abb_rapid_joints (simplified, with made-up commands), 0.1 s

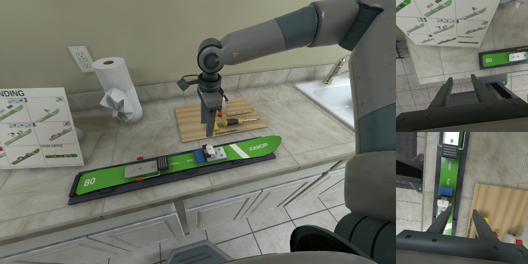R joints 118 34 -115 116 -72 73 -16, 524 -147 125, -1 0 -100, 100 0 -1, 64. L joints 149 74 -123 111 -67 107 36, 440 482 283, 0 0 -100, 1 -100 0, 56. Torso joints 711. Base. Head -14 46. Camera 133 -17 524, 67 -16 -72, -23 -97 0
T_ROB_R: MoveAbsJ [117.6,34.0,-114.6,116.2,-72.2,73.1,-15.6], v10, fine, tool0;
T_ROB_R: g_MoveTo 64.3;
T_ROB_L: MoveAbsJ [148.8,73.7,-122.5,110.6,-67.2,107.4,36.5], v10, fine, tool0;
T_ROB_L: g_MoveTo 55.7;
Set_torso [711.5];
Set_base [0.0,0.0,0.0];
Set_head [-13.6,46.0];

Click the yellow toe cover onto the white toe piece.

T_ROB_R: MoveAbsJ [114.1,35.7,-115.7,107.6,-74.3,74.1,-24.4], v400, fine, tool0;
T_ROB_L: MoveAbsJ [148.9,73.8,-122.5,110.7,-67.3,107.5,36.4], v10, fine, tool0;
Set_base [0.1,0.0,0.0];
Set_head [-13.5,45.8];
